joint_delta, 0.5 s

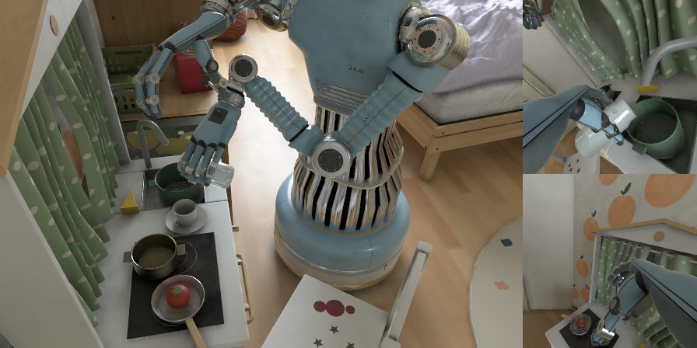R joints -3 134 51 141 59 -61 135, 567 -95 615, 22 46 -86, 95 -31 8, 108, tips 16 23 126, 25 155 127, 7 155 127, -11 156 122, -28 156 103. L joints 54 -14 -60 103 144 115 -109, 464 -195 350, 3 -10 -99, -98 -19 -1, 51, tips 21 -58 130, 30 -126 130, 8 -125 128, -13 -124 125, -30 -145 105. Torso joints 95. Camera 984 345 961, -62 -44 -65, -58 82 0

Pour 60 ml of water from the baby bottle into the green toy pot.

R499501500500499500501500m500500500 L499555477561542474587484t500487499i499507500m501506499r500507500l500500500
